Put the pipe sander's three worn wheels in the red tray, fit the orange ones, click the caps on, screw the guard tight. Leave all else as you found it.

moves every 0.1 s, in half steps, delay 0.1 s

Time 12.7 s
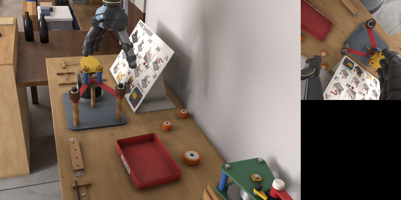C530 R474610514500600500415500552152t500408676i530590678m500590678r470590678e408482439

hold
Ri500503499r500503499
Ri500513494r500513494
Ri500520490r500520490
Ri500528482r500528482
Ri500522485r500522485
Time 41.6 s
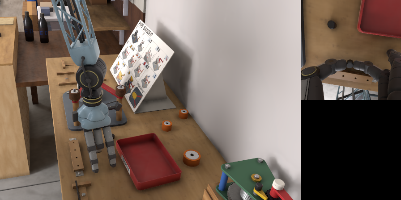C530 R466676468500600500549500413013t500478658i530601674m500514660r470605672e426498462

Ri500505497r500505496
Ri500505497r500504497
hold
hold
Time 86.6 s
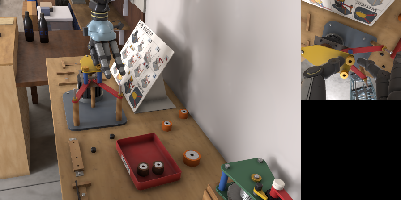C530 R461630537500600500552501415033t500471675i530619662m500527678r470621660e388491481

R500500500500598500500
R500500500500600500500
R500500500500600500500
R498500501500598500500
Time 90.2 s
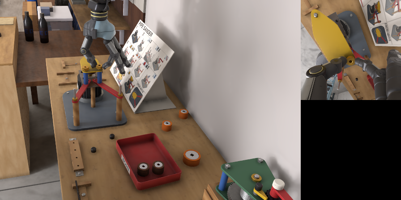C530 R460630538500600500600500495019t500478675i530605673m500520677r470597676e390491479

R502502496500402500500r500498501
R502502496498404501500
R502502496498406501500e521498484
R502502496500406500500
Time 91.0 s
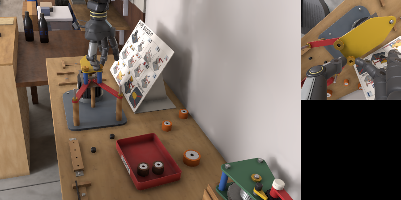C530 R460630537501600500523499597019t500478675i530605672m500520677r470594677e399489470

R503502498498406501500
R503502498501406502500
R503502498501406502500
R502502499500406500500
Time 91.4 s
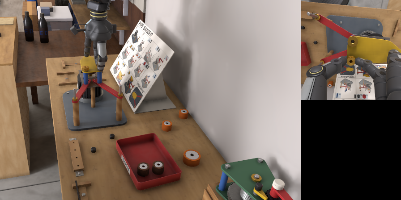C530 R460630537500600500457500590019t500478675i530605672m500520677r470594677e404489466

R503502501500406500500
R503502501500406500500
R503504501498406501500
R502504499498406501500e521504488
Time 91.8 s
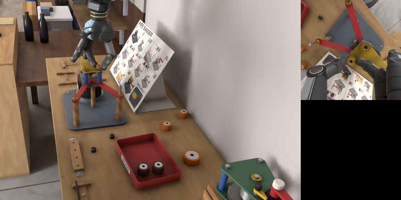C530 R460630537500600500409500543019t500478675i530605672m500521677r470594677e409489462

R500502500500406500500
R500502500500404500500
R500504500500404500500
R500504500499402503500
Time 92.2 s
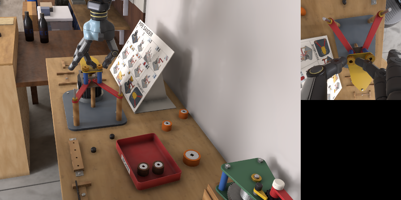C530 R460630537501600500403501475019t500478675i530605672m500521677r470594677e414490458

R500504500499402503500
R500504500500412500500e535510477
R497504499500428500500e542514470
R497504499500454500500
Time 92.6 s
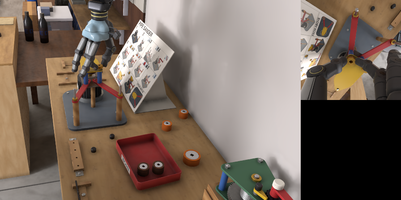C530 R461629537501600500439501421019t500478675i530605672m500521677r470594677e420491454

R500504500501480502500e522508486
hold
hold
Rt500518493i500504498m500471487
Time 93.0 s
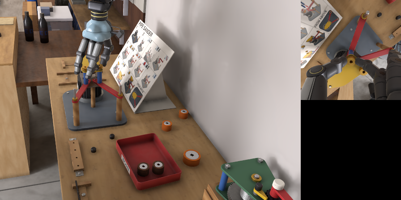C530 R461629537500600501451501413019t500478675i530605672m500521677r470594677e425493450

R497504499498498501500t500509497i500501499m500486495e509504496
R497504499498494501500t500499500i500499500m500499500e514506493
Rm500501500e511506495
hold
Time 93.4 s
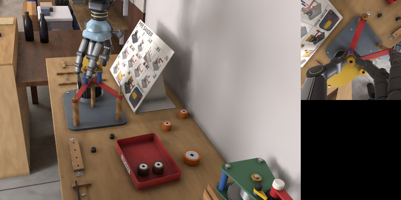C530 R461629537500600500454500411022t500477675i530605672m500522678r470594677e426493449

Rt500500499m500501500
R500502500500504500500t500499500i500502499m500501500r500502499
R500500500500524500500t500497500m500504500
R500500500500548500500t500497500
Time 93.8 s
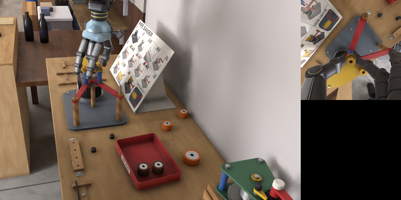C530 R460630537500600500452500412025t500475675i530605672m500523678r470595676e427494449

R500500500500572500500t500497500
R499500498500590500500i500506496m500501500r500511494
R500498500500598500500i500512491r500517491
R500498500499600498500t500499501i500513490r500517490
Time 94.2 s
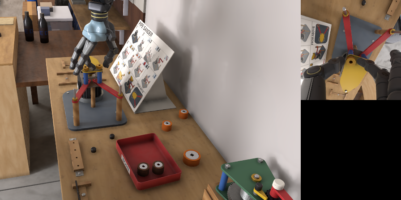C530 R460630537500600500413500450031t500472675i530609669m500526678r470601673e422492452

R500500500499598498500i500512491r500516489
R500500500500596500500i500508493r500512491
R500498500500596500500i500505496m500501500r500510492
R502498499500596500500r500506495
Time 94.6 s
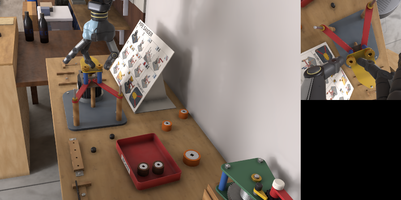C530 R460630537500600500402500519032t500471676i530622659m500526678r470621661e416491457

R500500500499596498500i500502499
R499500498499594498500
R499500498500594500500r500501499
R500500500500594500500i500501499
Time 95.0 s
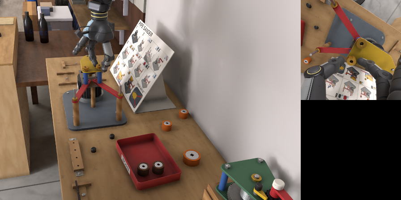C530 R460630537500600500436500577033t500471676i530624658m500527678r470624658e411490461

R500500500500594500500
R498498501500594500500
R500498500500596500500r500502498
R500498500499596498500
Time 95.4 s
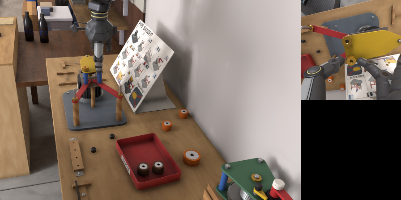C530 R460630537500600500500500600033t500471676i530623658m500527678r470623659e406489465

R500500500499594498500
R500500500500594500500
R500500500502594499500
R500500500502594499500
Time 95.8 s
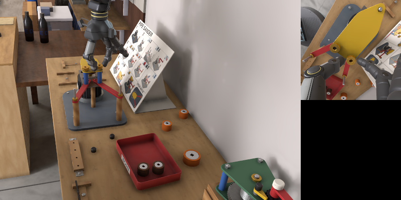C530 R460630537500600500564500577033t500471676i530623658m500527678r470623659e401489469

R497500499500594500500
R500500500500596500500
R500500500500596500500
R500498500499594498500
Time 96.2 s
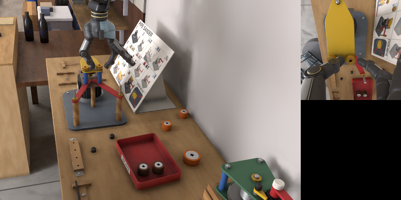C530 R460630537500600501598500519033t500471676i530623658m500527678r470623659e397489472

R500498500499594498500
R500500500500594500500
R500500500500594500500
R500500500500594500500
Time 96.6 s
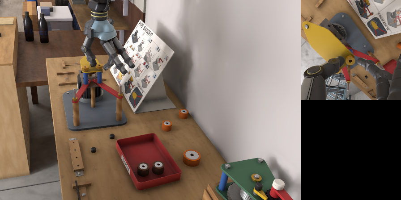C530 R460630537500600500588501453033t500471676i530623658m500527678r470623659e392490477

R500500500501594497500
R500500500501596497500
R500498500500598500500
R500500500500598500500
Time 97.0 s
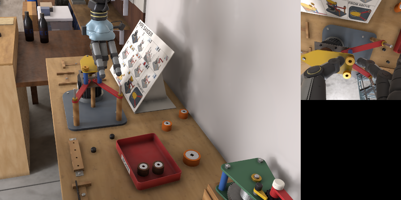C530 R460630537500600501537500407033t500471676i530623658m500527678r470623659e386491481

R500500500500598500500
R500500500500598500500
R500500500500598500500
R500500500499598498500
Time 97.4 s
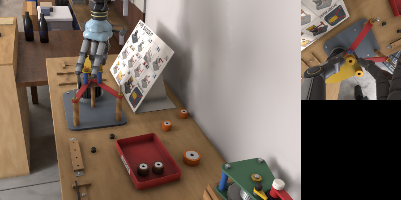C530 R460630537500600500467500405033t500471676i530623658m500527678r470623659e380494487

R500498500499596498500
R500500500500582500500e458528545
R502500499500564500500e452534551
R500500500500536500500
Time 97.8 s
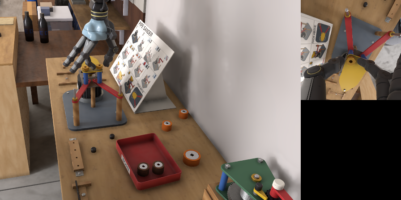C530 R460630537500600500417500444033t500471676i530623658m500527678r470623659e373498495

hold
hold
hold
hold
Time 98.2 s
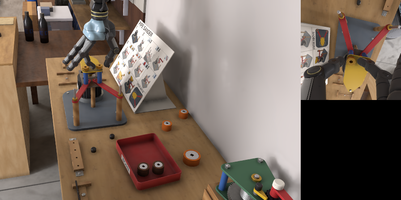C530 R460630537500600500412500453033t500471676i530623658m500527678r470623659e369501499

hold
R500502500500496500500t500504500m500497500r500502498e491506508
R500502500500492500500t500505500m500495500e489510512
Rt500505500
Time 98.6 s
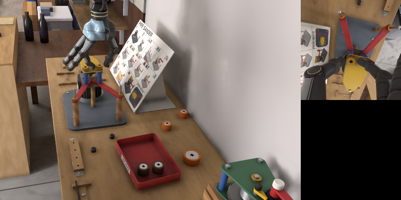C530 R460630537500600500413500451030t500473676i530623658m500526678r470622659e369501499

Rt500505500m500495500
Rt500505500m500495500
R500500500500496500500t500501500m500499500
R500500500500476500500t500508497i500499500m500488496r500501499
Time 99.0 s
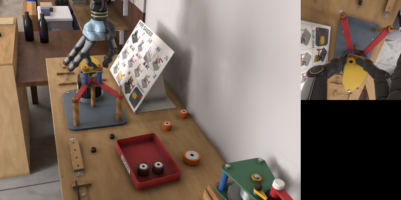C530 R460630537500600500414500449023t500477676i530623658m500522679r470622659e368502500

R500500500500452500500t500516494i500496503m500476490r500497502
R500500500500426500500t500521491i500493506m500469485r500493505
R500500500500408500500i500493505m500470486r500492506
R500500500500400500500t500521491i500494504m500469486r500495504
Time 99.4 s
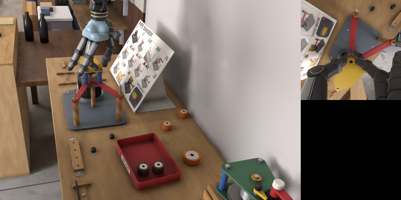C530 R460630537500600500440500420019t500478676i530615665m500520677r470613666e371500497

R499500498500400500500i500495504r500498501
R499500498500402500500i500492505
R499500498498402501500r500499500
R498500497498402501500i500495503r500495503
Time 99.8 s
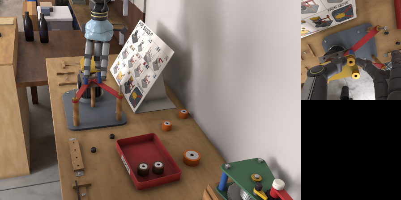C530 R461630537500600500508500400019t500478676i530607670m500520677r470609670e378495490

R498500497500402500500i500496502r500493504
R498500497500402500500i500496502r500493504
R499500496498402501500
R499500496498402501500i500496502r500496502
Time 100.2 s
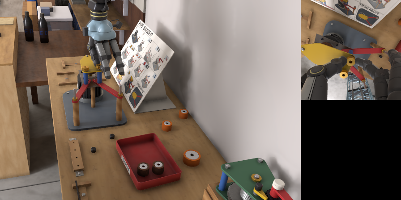C530 R460630538501600500571500430019t500478676i530602673m500520677r470602673e384492484

R499500496499402503500
R501502494501402502500i500496502m500470486r500497501
R501502494500402500500
R501500494500402500500r500497501
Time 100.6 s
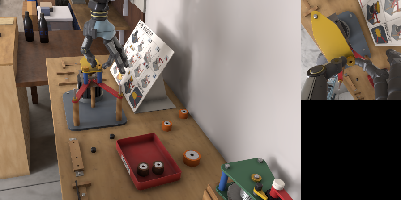C530 R460630538500600501600500493019t500478676i530598675m500520677r470598675e390490478

R501502494498404501500i500498501r500497501
R504502495498404501500
R504502495498404501500
R504502495500406500500
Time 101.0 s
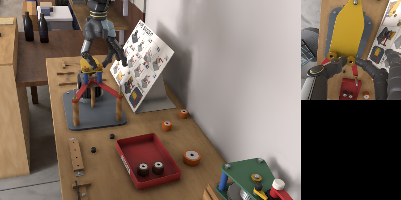C530 R460630538500600500580500559019t500478676i530597676m500520677r470595676e395489474

R504502495500406500500e519498485
R505502497500406500500
R505502497498406501500
R505502497498406501500
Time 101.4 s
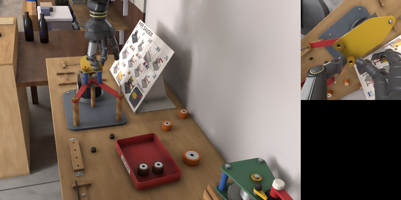C530 R460630537500600500525499597019t500478676i530596676m500520677r470595676e399489470

R504502499498406501500
R504502499500406500500
R504502499500406500500
R504502499500406500500
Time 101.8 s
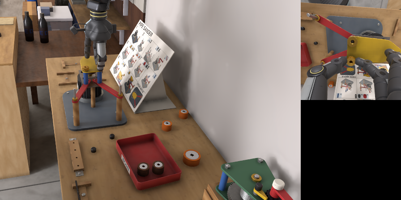C530 R460629537500600500458500591019t500478675i530596676m500520677r470595676e404489466

R504502499498406501500
R503502501498408501500
R503504501500408500500
R503502501501406502500
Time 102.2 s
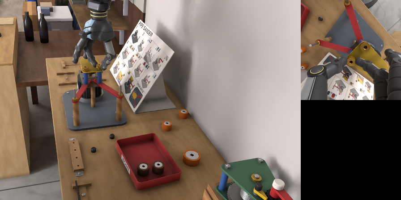C530 R460629537500600500411500545019t500478675i530596676m500520677r470595676e409489462

R501502502501404502500
R501502502500404500500
R500502500500404500500
R498502501500402500500
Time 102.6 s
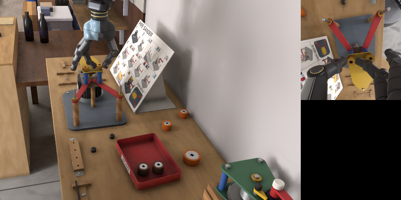C530 R460629537500600500403500477019t500478675i530596676m500521677r470595676e414490458

R499500503500402500500e522506483
R498500501500410500500
R498500501500426500500e532510476
R500500500501450502500
